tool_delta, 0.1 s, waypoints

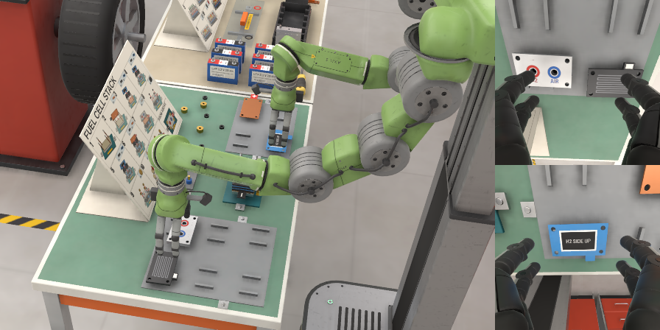R 155 1237 1517, -1 100 0, 15 0 99, 108, tips 18 -62 147, 18 62 147, -18 62 147, -18 -61 147. L -116 1225 1097, 1 100 1, -14 1 -99, 108, tips 18 62 147, 18 -62 147, -18 -61 147, -18 62 147. Base. Camera 1296, 3 67 74, 100 -5 0

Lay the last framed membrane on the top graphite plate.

R500500500500500500501i500501500m500500500r500500500 L488565509499499501499t500500500i500500500m500500500r500500500 B500500500
